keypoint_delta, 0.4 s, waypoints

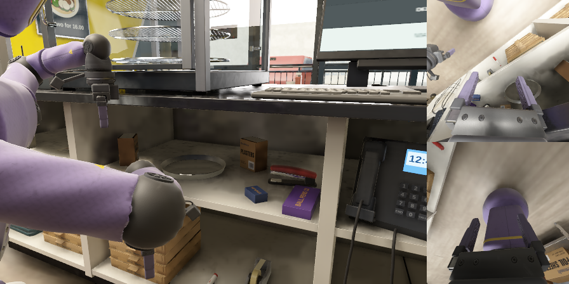R -137 371 511, 0 100 0, 33 0 -94, 68. L -280 120 728, 0 100 0, -33 0 94, 68. Camera 959, 0 24 97, 100 1 0

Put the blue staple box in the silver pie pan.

R500516500500500500501500500 L501501500499501500499501500
